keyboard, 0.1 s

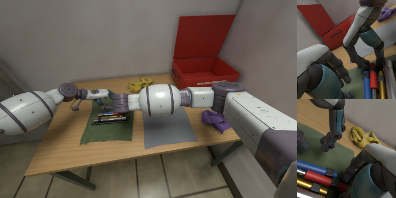R -132 599 478, 0 100 4, 5 -4 100, 26, tips 21 34 153, 30 81 155, 6 81 154. L -247 564 512, 29 94 17, -82 34 -47, 21, tips 21 -37 153, 30 -79 155, 6 -79 155. Base. Head -12 45. Camera 1420, 0 71 71, 100 0 0

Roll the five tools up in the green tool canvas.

R> x12 thumb 0 6 -2 index 0 -4 -1 middle 0 -2 -1 L> d1 f6 s1
